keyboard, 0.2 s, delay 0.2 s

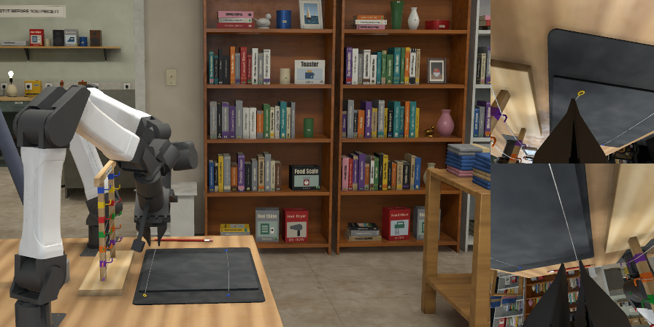R -208 407 1557, -1 74 67, -100 1 -2, 18. L -213 421 1708, 1 91 -42, 100 0 2, 0. Camera 1303, 0 14 99, 100 0 0

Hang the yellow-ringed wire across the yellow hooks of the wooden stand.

R> a2 f4 w5 i2 q1 j3
